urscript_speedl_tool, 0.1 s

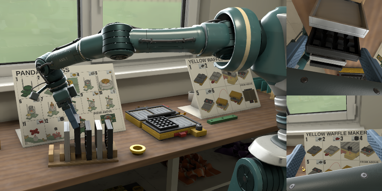R 581 170 1501, -64 7 77, 76 -13 64, 110. L -221 417 1092, 37 93 8, -22 0 97, 92. Base. Camera 563, 1 29 96, 100 -3 0

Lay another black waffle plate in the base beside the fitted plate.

speedl(in_tool([0.000, 0.000, 0.000, 0.00, 0.00, 0.00]), a=5) # right
rq_move(0) # right
speedl(in_tool([-0.088, 0.000, -0.218, 0.00, 0.00, 0.00]), a=5) # left
rq_move(66) # left
set_base([0.000, 0.000, 0.00])
